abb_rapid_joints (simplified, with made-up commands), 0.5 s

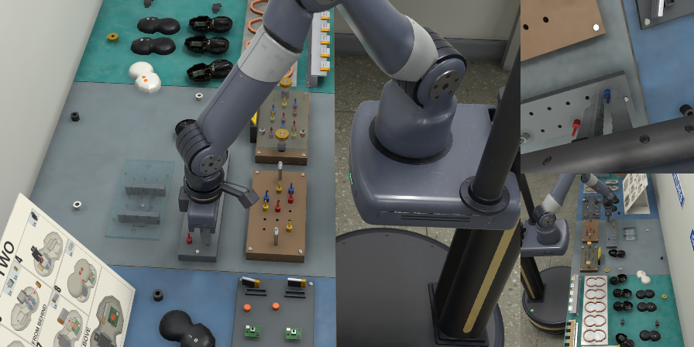R joints -29 48 93 0 39 30, 446 219 848, 1 1 -100, 2 100 1, 12. Torso joints 528. Base. Camera 313 1020 1902, 3 -67 -74, -100 -5 0
MoveAbsJ [-29.4,47.7,92.7,0.3,38.8,30.3], v10, fine, tool0;
g_MoveTo 12.5;
Set_torso [527.9];
Set_base [0.0,0.0,0.0];

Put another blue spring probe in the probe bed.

MoveAbsJ [-29.5,48.0,92.5,0.3,38.9,30.5], v10, fine, tool0;
g_MoveTo 0.5;
